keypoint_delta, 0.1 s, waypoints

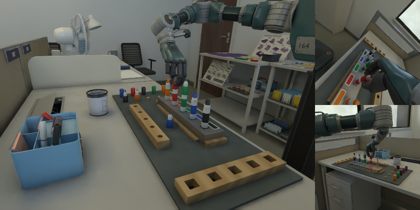R 74 170 682, 0 100 0, 40 0 -92, 20, tips 15 31 126, 22 66 125, 3 65 123, -10 40 66, -21 39 59. Base. Camera 304, 1 36 93, 100 -3 0

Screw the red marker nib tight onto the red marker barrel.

R499500499485500498516500502t500494499i500506500m500506501r500500499l500500500 B500500500
